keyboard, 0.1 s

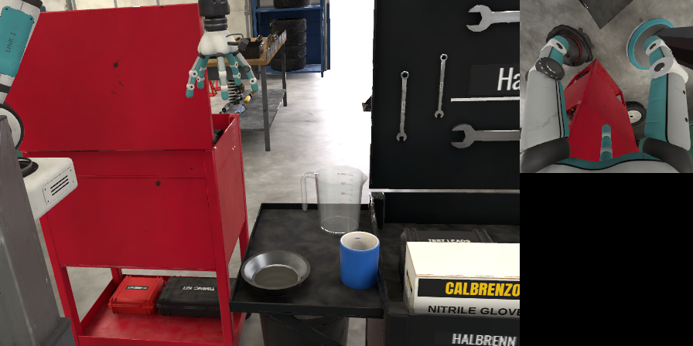R -119 267 1280, 0 100 0, -99 0 15, 158, tips 0 -90 147, 85 -28 147, 53 73 147, -53 73 147, -85 -28 147. Camera 1581, -2 38 93, 100 6 0

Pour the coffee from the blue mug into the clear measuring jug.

> d2 f1 s3 e1 x5 thumb 0 3 0 index -3 1 0 middle -2 -3 0 ring 2 -3 0 little 3 1 0
